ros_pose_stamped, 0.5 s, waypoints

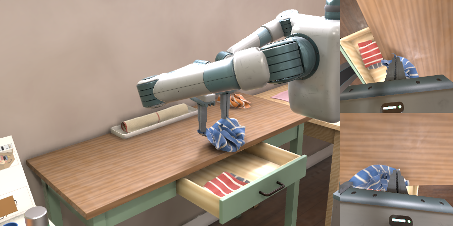R 595 -95 965, 1 0 -100, -18 -98 0, 3. L 555 86 967, 1 0 -100, 98 -21 1, 2. Base. Camera -589 1182 1622, 73 -59 -34, -64 -77 -4
right_pose: {position: {x: 0.5954, y: -0.0950, z: 0.9654}, orientation: {x: -0.996, y: 0.089, z: -0.004, w: 0.001}}
right_gripper: {position: 0.0028}
left_pose: {position: {x: 0.5554, y: 0.0864, z: 0.9669}, orientation: {x: 0.778, y: 0.628, z: 0.004, w: 0.002}}
left_gripper: {position: 0.0024}
base: {forward: 0.0000, left: 0.0000, turn_left: 0.000}

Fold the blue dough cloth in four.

right_pose: {position: {x: 0.6095, y: -0.0937, z: 1.0654}, orientation: {x: -0.998, y: 0.049, z: -0.044, w: 0.000}}
right_gripper: {position: 0.0049}
left_pose: {position: {x: 0.5964, y: 0.1043, z: 1.0669}, orientation: {x: 0.869, y: 0.493, z: 0.044, w: 0.020}}
left_gripper: {position: 0.0009}
